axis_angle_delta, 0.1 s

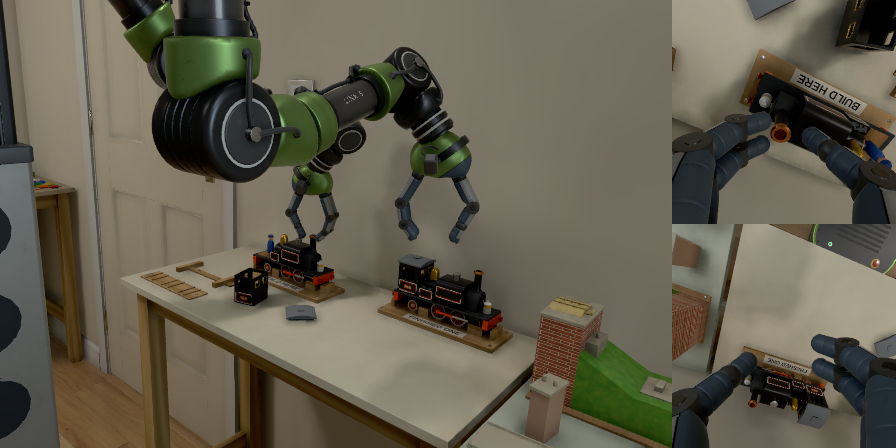R 455 -278 235, 0 0 -100, -42 91 0, 46, tips 0 -32 145, 12 31 147, -12 31 147. L 574 87 133, 1 -2 -100, -34 94 -2, 27, tips 0 24 146, 12 -19 146, -12 -19 146. Base. Camera -269 -682 452, 74 62 -25, 65 -76 4

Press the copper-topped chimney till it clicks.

right position: 0.0 0.0 0.0; gripper: 4.6; thumb: 0.0 0.1 0.0; index: 0.0 0.0 0.0; middle: 0.0 0.0 0.0
left position: 0.1 -0.5 1.7; rotation: 0.02 0.05 -1.00 1.2; gripper: 3.5; thumb: 0.0 0.5 -0.1; index: 0.0 -0.9 0.0; middle: 0.0 -0.9 0.0
base: 0.0 0.0 0.0
